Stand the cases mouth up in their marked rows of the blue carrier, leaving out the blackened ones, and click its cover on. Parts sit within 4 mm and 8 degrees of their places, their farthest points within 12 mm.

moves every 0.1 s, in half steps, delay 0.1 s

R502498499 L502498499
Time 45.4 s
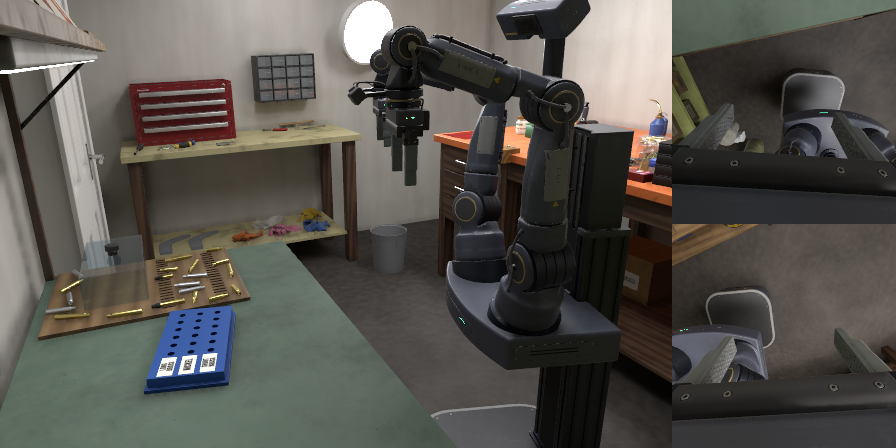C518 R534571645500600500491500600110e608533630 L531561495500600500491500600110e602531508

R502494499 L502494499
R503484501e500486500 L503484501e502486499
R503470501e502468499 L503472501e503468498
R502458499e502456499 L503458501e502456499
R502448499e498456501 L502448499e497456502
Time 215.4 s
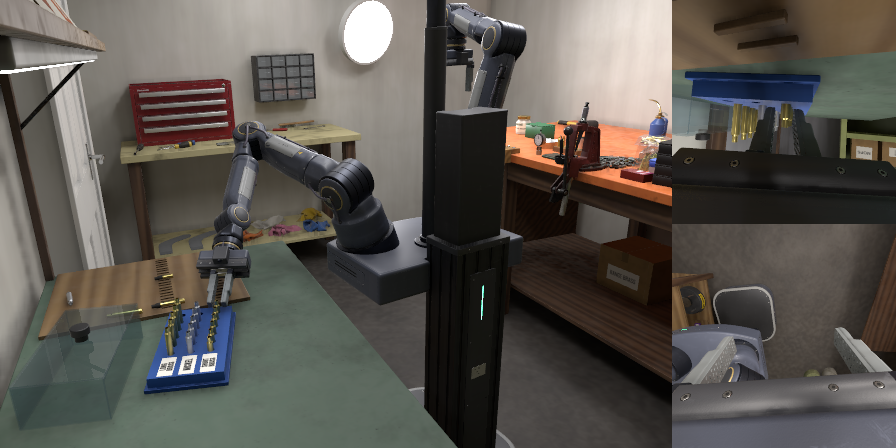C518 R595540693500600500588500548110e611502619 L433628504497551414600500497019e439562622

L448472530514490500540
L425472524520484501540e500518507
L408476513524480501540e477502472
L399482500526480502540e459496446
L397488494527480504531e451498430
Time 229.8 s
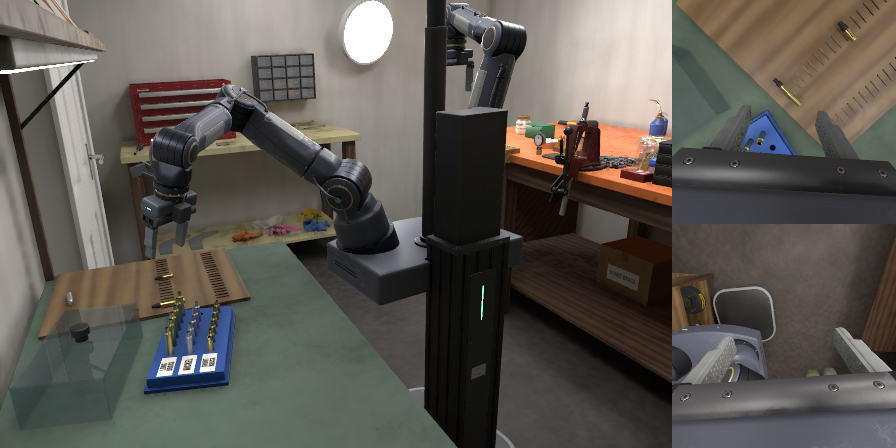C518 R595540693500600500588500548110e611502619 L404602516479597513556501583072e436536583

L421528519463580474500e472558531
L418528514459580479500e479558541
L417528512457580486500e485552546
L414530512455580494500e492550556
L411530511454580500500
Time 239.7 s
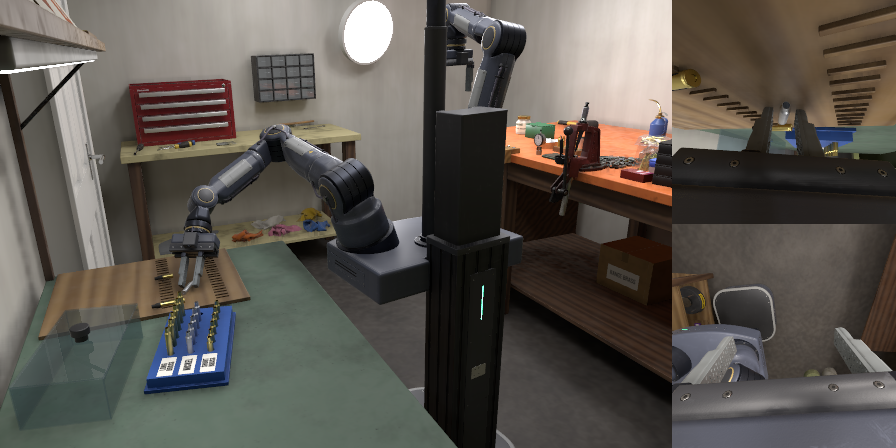C518 R595540693500600500588500548110e611502619 L408634540495569428600500492023e456567640

L502502499
hold
hold
L502500499
L503490498504496499500
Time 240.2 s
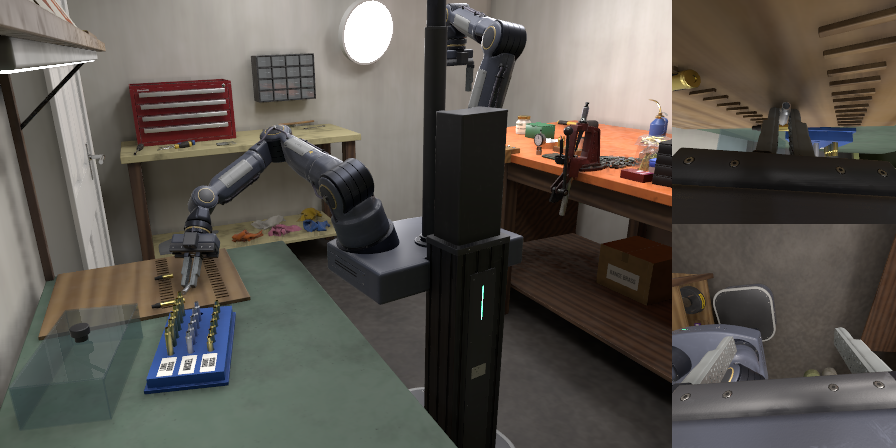C518 R595540693500600500588500548110e611502619 L408634540494569428600500492010e456567640

L506478494510490501500
L513466487520476501500e477444462
L522460478533460502500
L527462472543446507500
L529466468549436513500
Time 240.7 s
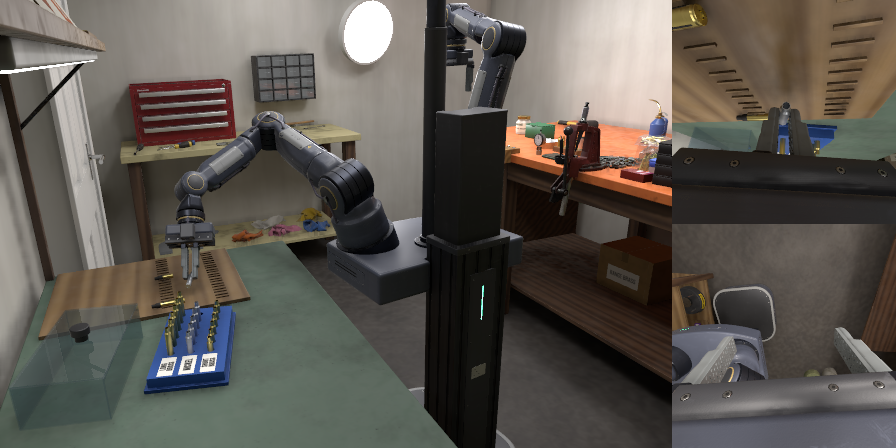C518 R595540693500600500588500548110e611502619 L411627537508581443599501515010e451557632

L529472464551432519500
L527476461551432526500
L524480460546432532500
L522480457542432537500
L521482452536432543500
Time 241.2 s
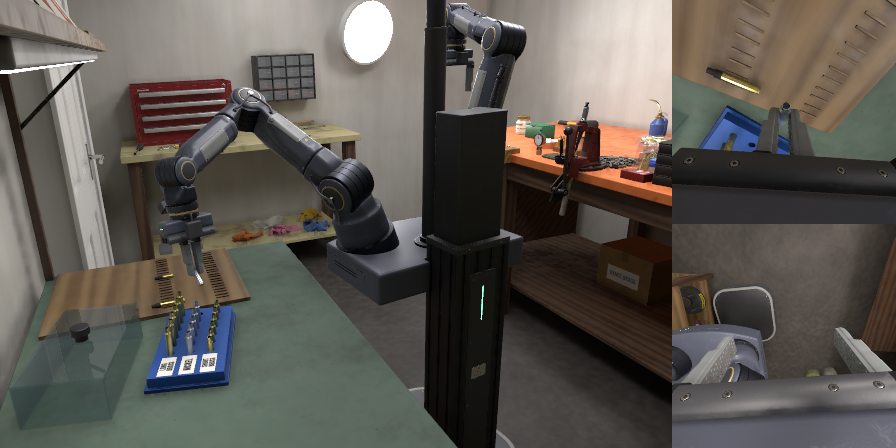C518 R595540693500600500588500548110e611502619 L417621528508599491571501570010e441538603

L519484449529432548500
L518486447522432550500
L517488443517430554500
L517494438511432555500
L517500438505434554500
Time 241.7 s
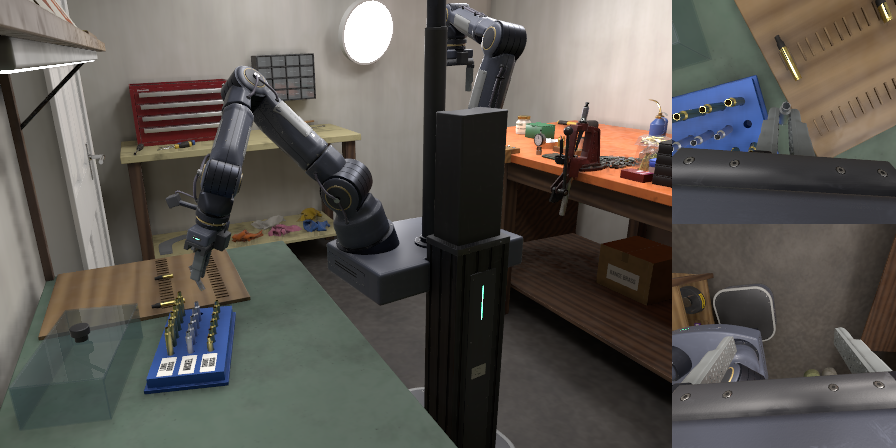C518 R595540693500600500588500548110e611502619 L421618513461592505514500599010e445524579

L515510444498442547500e505496451
L512520453494452538500e481520465
L509526467492466524500
L507522481494482513500
L503512493
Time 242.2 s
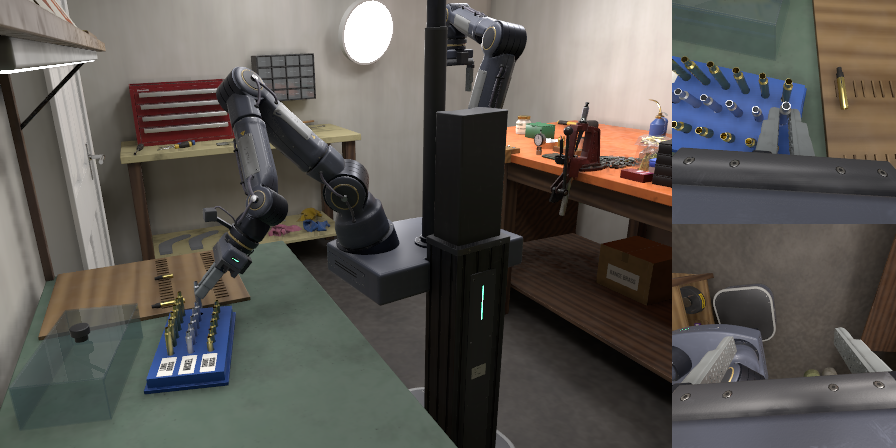C518 R595540693500600500588500548110e611502619 L425622501435573480471500596010e445525566

hold
L500498500
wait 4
L501498502
hold
hold
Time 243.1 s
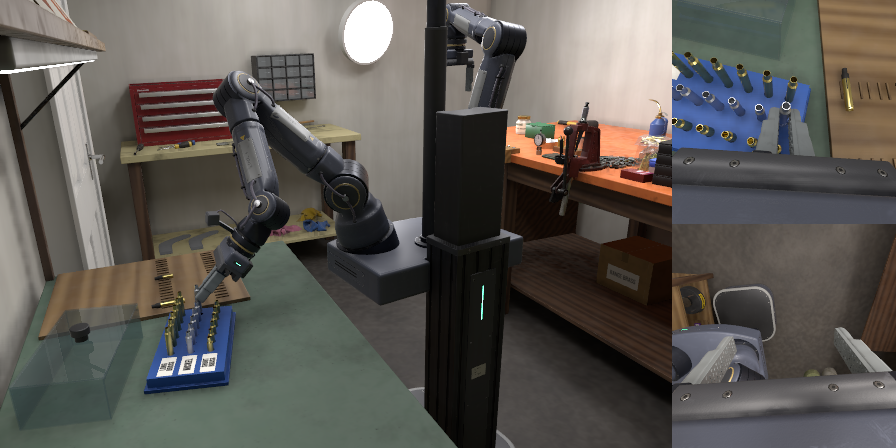C518 R595540693500600500588500548110e611502619 L425623501434572479470500595010e443526565

hold
L503502501
L503504501
L503508501
L500510500
L500510500
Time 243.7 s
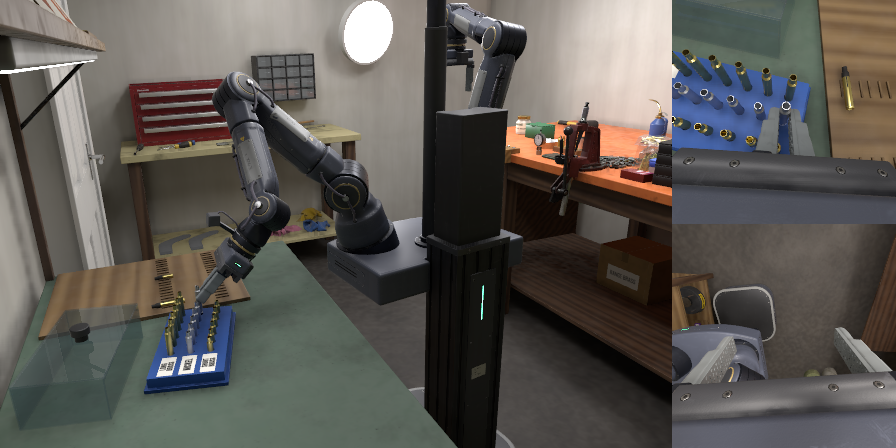C518 R595540693500600500588500548110e611502619 L425624501434572479470500595010e443527565

L502510499
L503510501
L503510501
L502510499501498502500
L502512499
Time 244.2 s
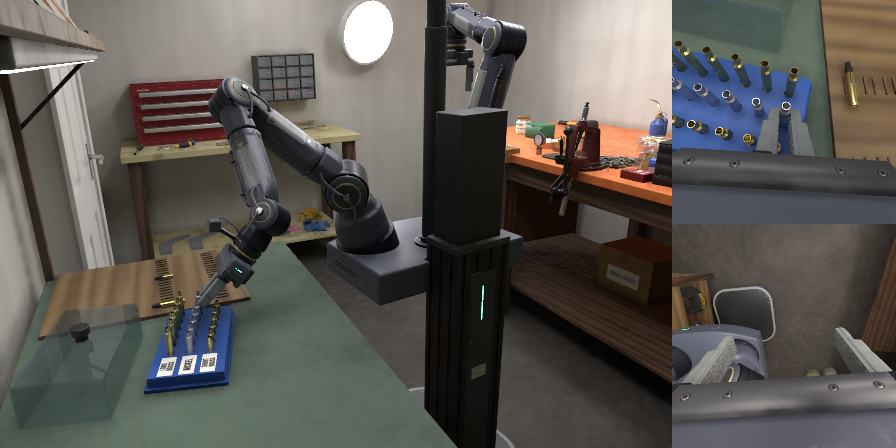C518 R595540693500600500588500548110e611502619 L425627501434572479470500595010e440530564

L500508500500500500510
L501502502500500500509
hold
hold
hold
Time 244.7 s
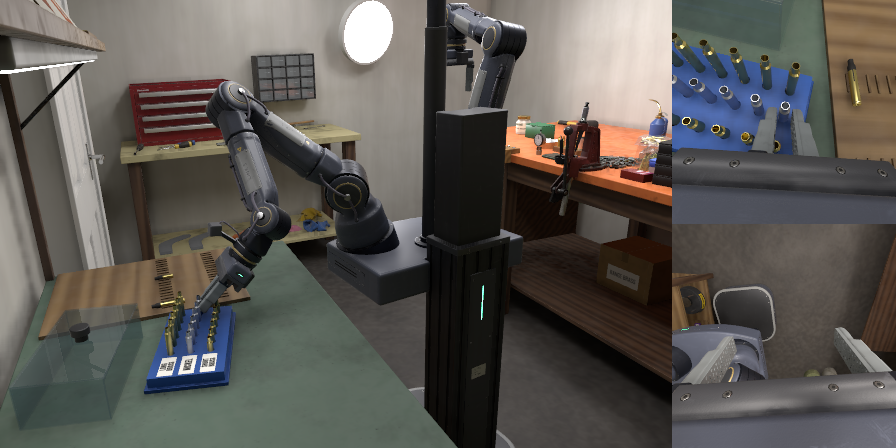C518 R595540693500600500588500548110e611502619 L425629501434572479469500595020e439532563

hold
hold
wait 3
L506484501499502498500
L510468501501506497537
L510448501503516493500e541454507
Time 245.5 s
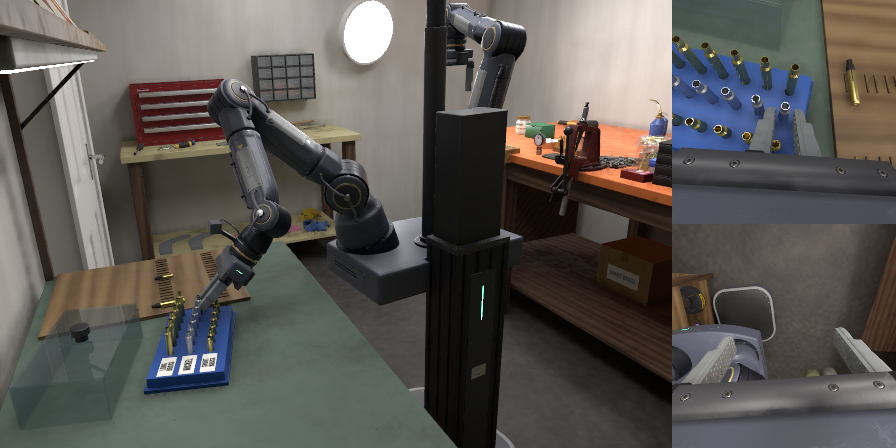C518 R595540693500600500588500548110e611502619 L425627501434572479470500596019e440531564

L508434497504532485500e545452506
L498434487502550474500e527472497
L488440475501566466500e499504484
L477456465497574459500e472534473
L469468458491580458500e458552463
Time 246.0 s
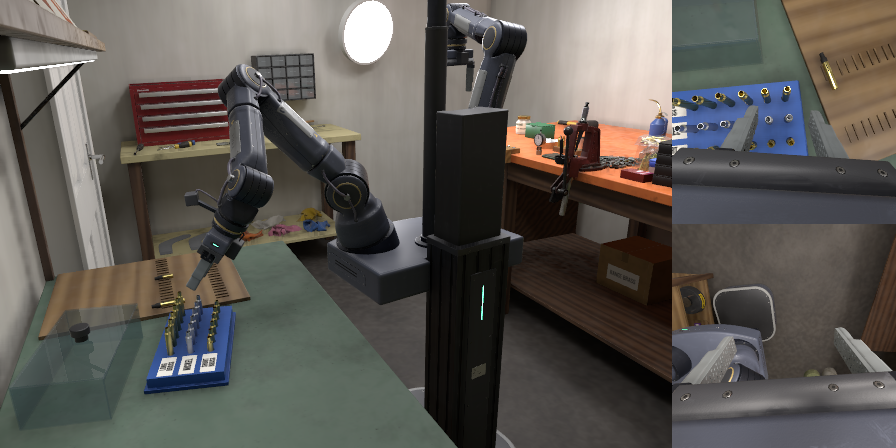C518 R595540693500600500588500548110e611502619 L424611498448585506512501599056e447523563

L462476451485582460500
L459482446480582463500
L456486445474580469500
L453486440468582473500
L449488438465580480500
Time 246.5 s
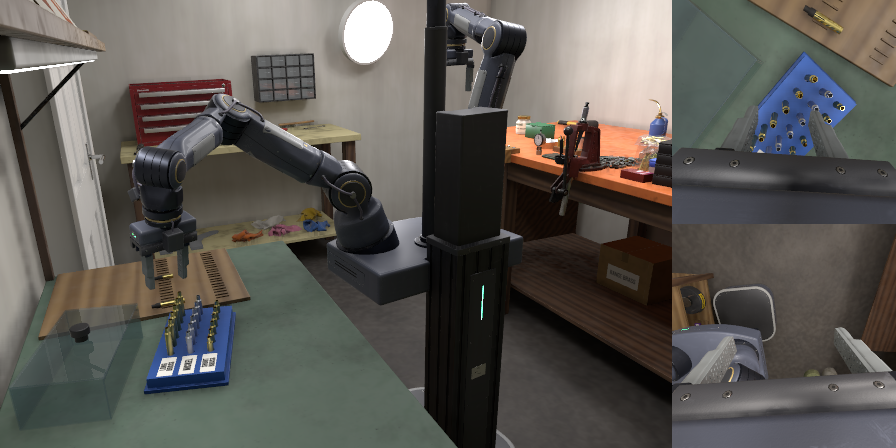C518 R595540692500600500588500548110e611502619 L414606484490599512577500564056e437538553

L447490435463580484500
L444494434459578489500
L439494435456580496500
L437496439458580502500
L437500439460578508500
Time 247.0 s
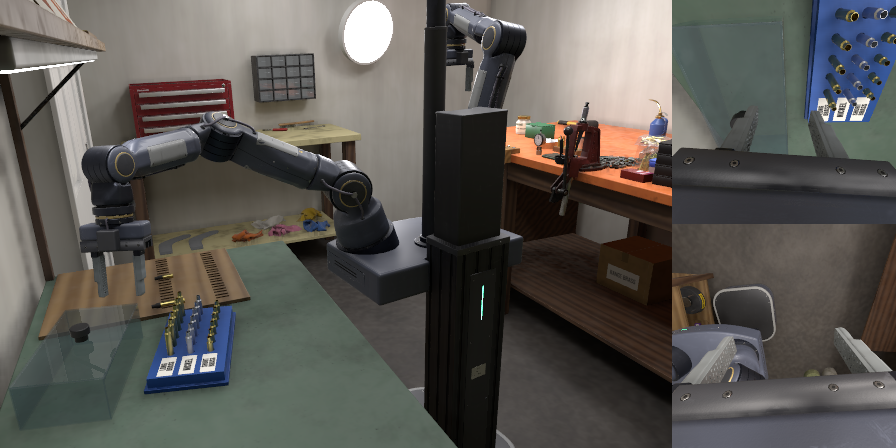C518 R595540692500600500588500548110e611502619 L398605466499598478600500494056e432547550

L441506444463570513500
L447510453470562516500
L464510468480542513500
L479510480487526509500
L490506492493512507500
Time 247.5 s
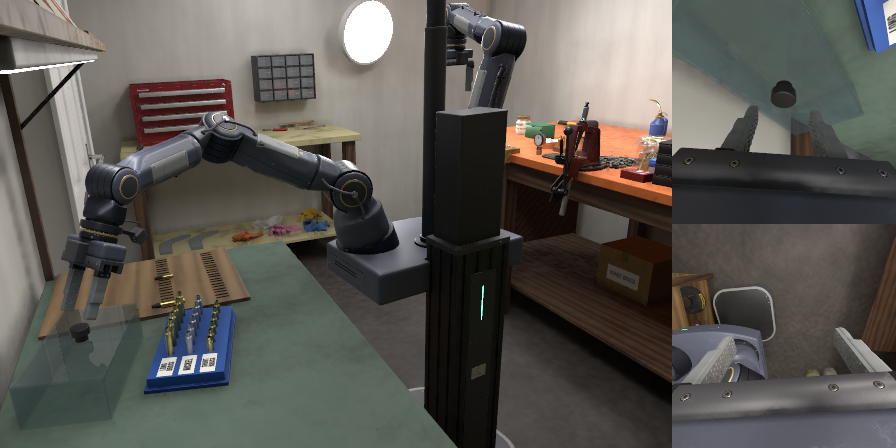C518 R595540692500600500588500548110e611502619 L385608454473588461583500444056e433547549

hold
hold
hold
L502496499495500503500
L502496499490500507500
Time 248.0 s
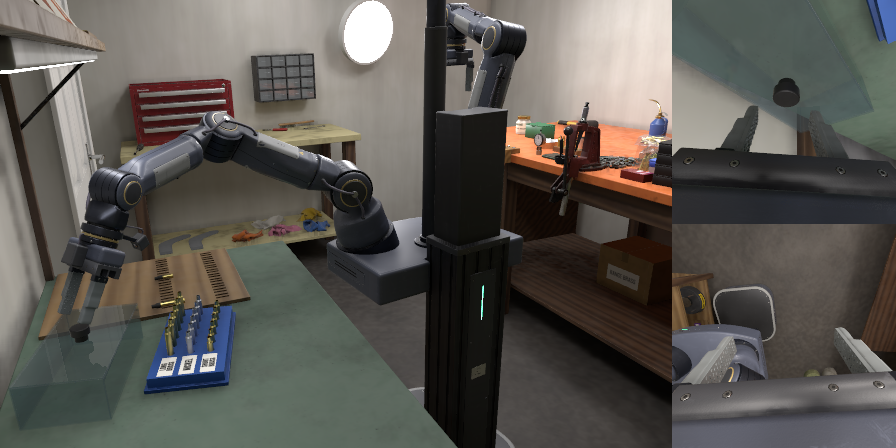C518 R595540692500600500588500548110e611502619 L384608454470586459581500441056e433547549

L502494499484500513500
L501494497481500515500
L501496497482500512500
L502498499487500509500
hold
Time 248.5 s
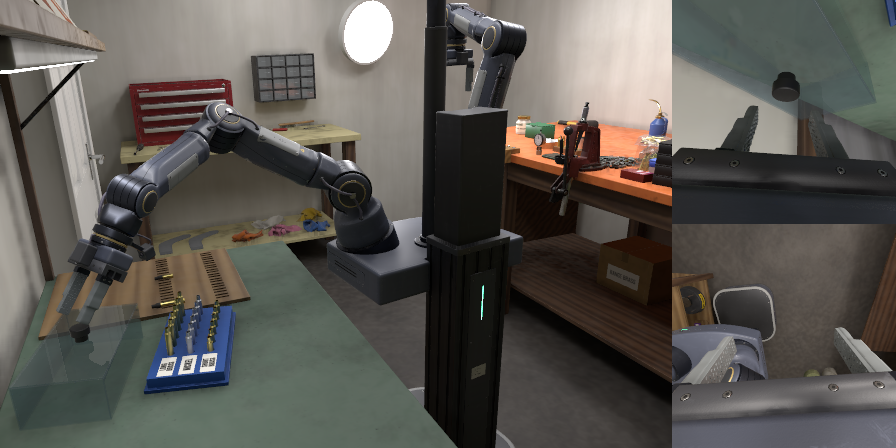C518 R595540692500600500588500548110e611502619 L384608453462576448580500441056e434543554

L504498499497500502500
hold
hold
L501508502
L503518501
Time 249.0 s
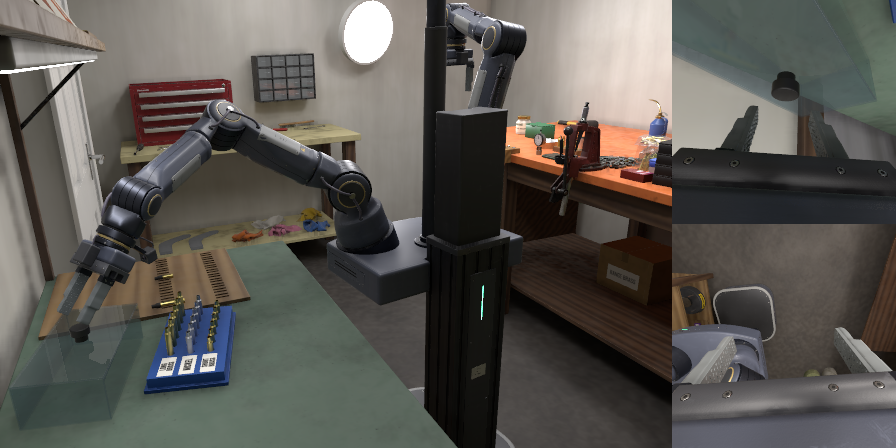C518 R595540692500600500588500548110e611502619 L384608453460574446580500440056e434541555

L503530501
L502534499
L502530499
L503520501
L502510503
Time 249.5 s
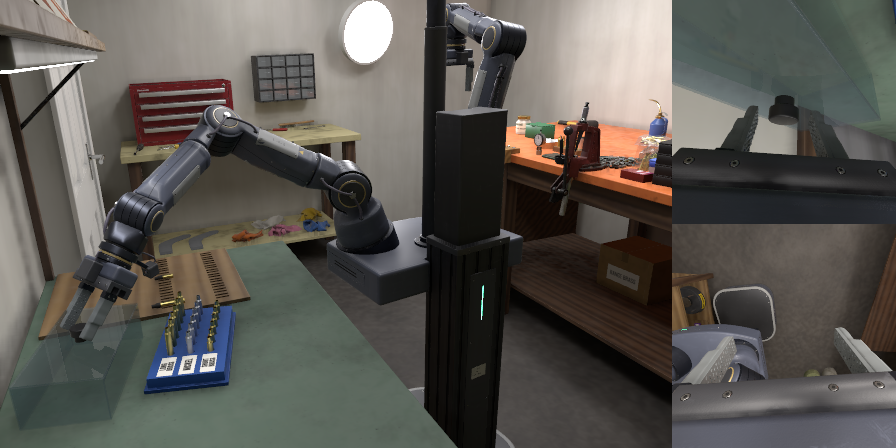C518 R595540692500600500588500548110e611502619 L384616453460574446580500441056e433544553

hold
hold
L502498499500500500460
L502498499500500500460
L503498501500500500460
L503498501500500500460
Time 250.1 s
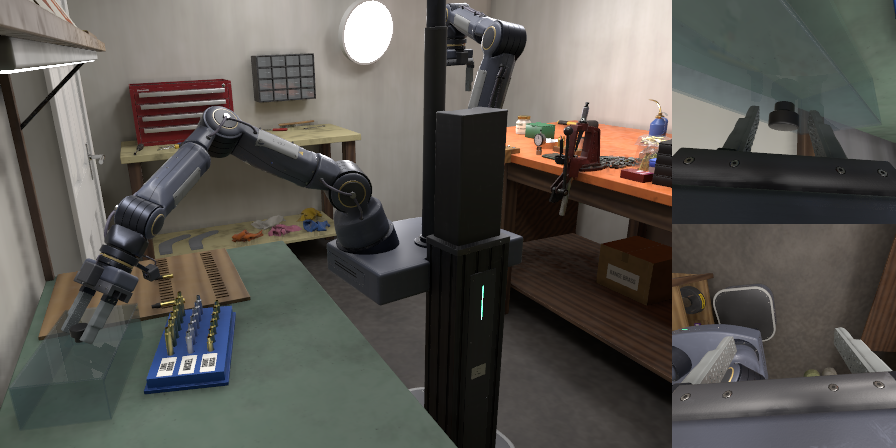C518 R595540692500600500588500548110e611502619 L384617453460574446580500441046e433545553

L503498501500500500468
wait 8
L503496501
hold
hold
L503484501
L506468501
L509444503
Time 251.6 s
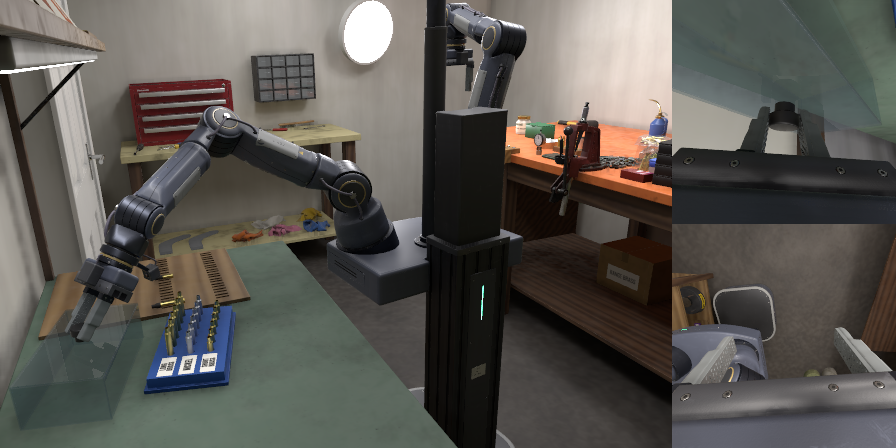C518 R595540692500600500588500548110e611502619 L384616453461574446580500441031e433544553

L517428508
L532418515
L547422524
L563436530
L575450534
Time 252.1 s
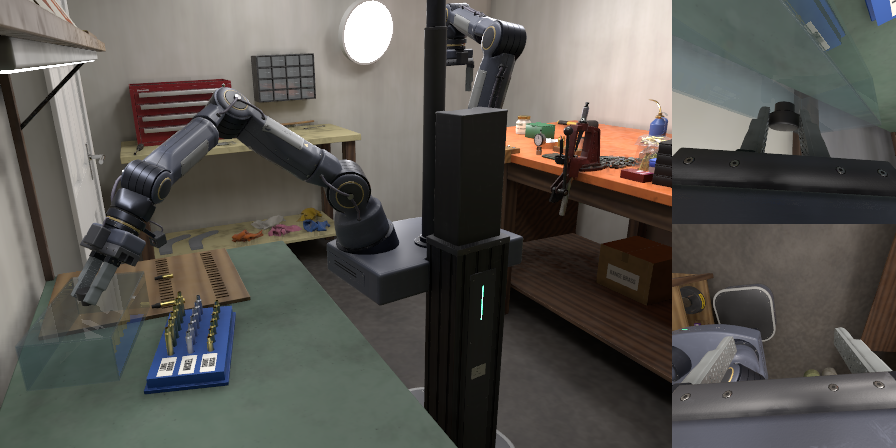C518 R595540692500600500588500548110e611502619 L390599456460574446580500441031e439533558

L583466538
L589482544
L588498542
L588512542500498500500
L583530538
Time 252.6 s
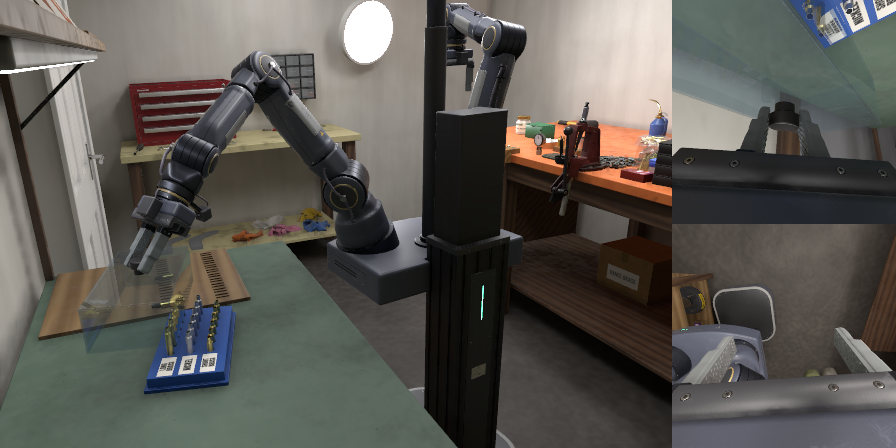C518 R595540693500600500588500548110e611502619 L412592466460574446580500440031e458514565

L571544534
L556550525
L536552517
L524548510
L513540506
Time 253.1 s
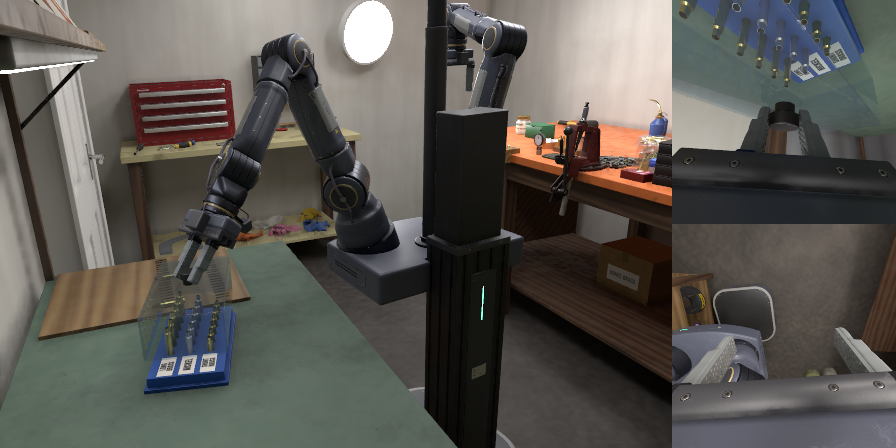C518 R595540692500600500588500548110e611502619 L428603474460574446581500441031e473507560

L506524501
hold
hold
hold
L500498500
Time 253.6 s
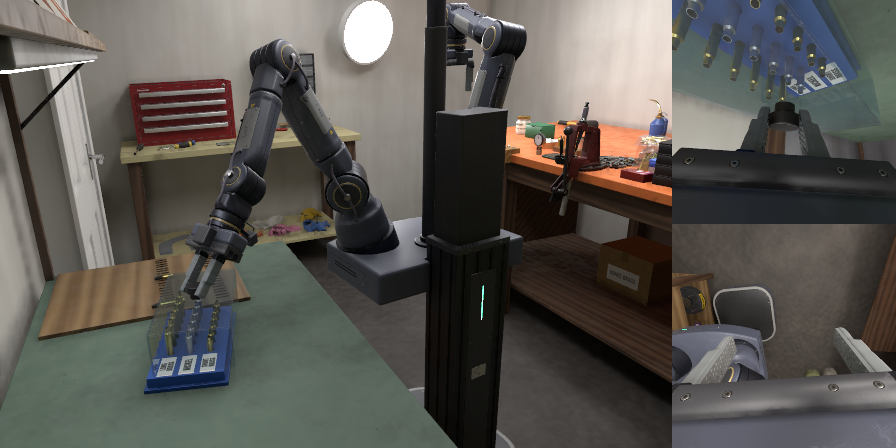C518 R595540692500600500588500548110e611502619 L430609475461574446581500441031e467510560

L496500501500502500500
L493500500
L492500498
L490500499501502502500
L490500499
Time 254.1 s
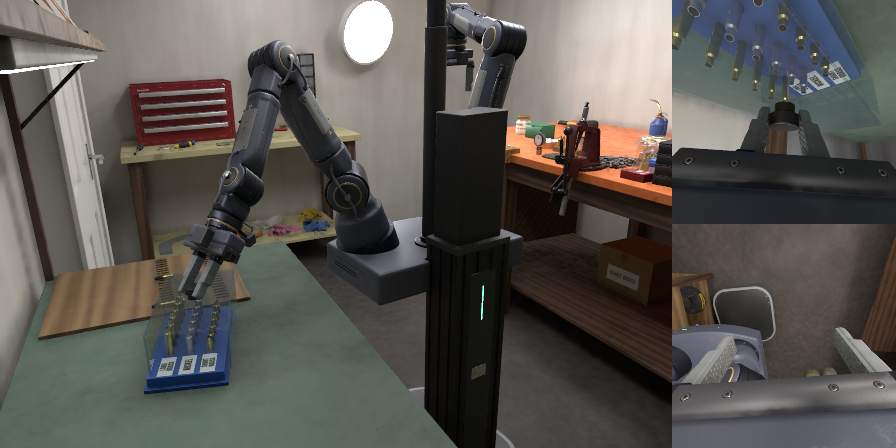C518 R595540692500600500588500548110e611502619 L428609475460574446580500440031e466511560

L493502500500502500500
L496504501
L500506500
L500508500
L501510502
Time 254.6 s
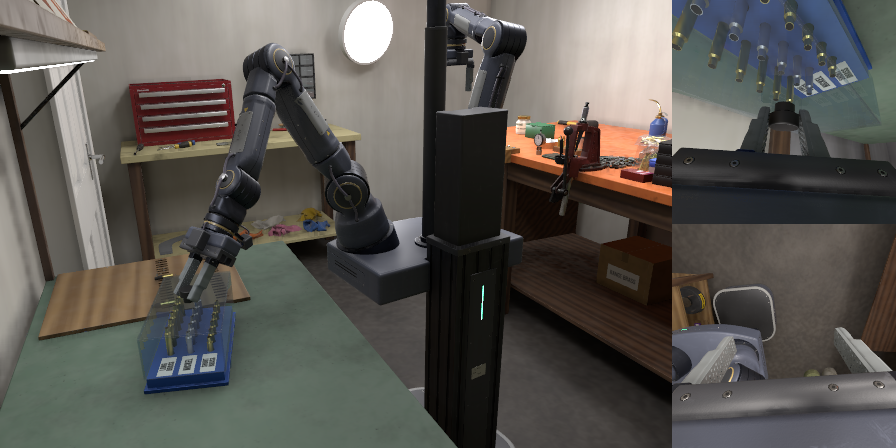C518 R595540692500600500588500548110e611502619 L426611474459574447580500439031e463512560

L501510502
L503508501
L503508501
L503508501
L503508501
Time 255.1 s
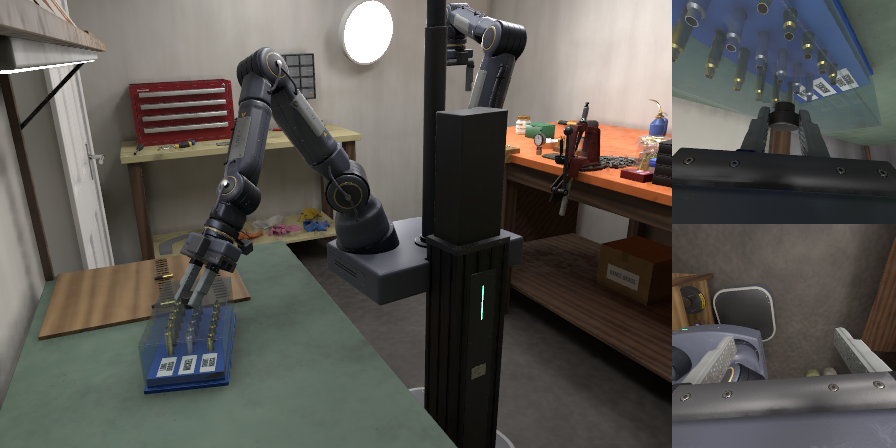C518 R595540692500600500588500548110e611502619 L426614474459574447580500439031e459514560

hold
L501500502
hold
hold
L501504502
L501508502
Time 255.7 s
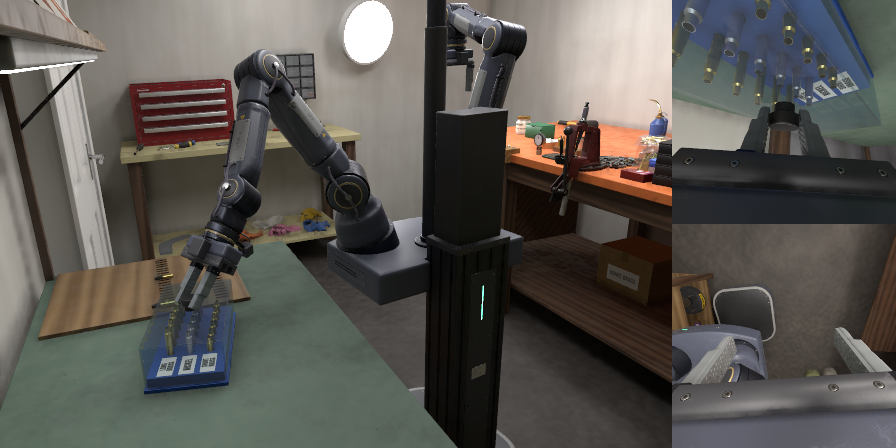C518 R595540692500600500588500548110e611502619 L426615474459574447580500439031e458515560

L501514502
L501518502
L501522502
L501526502
hold
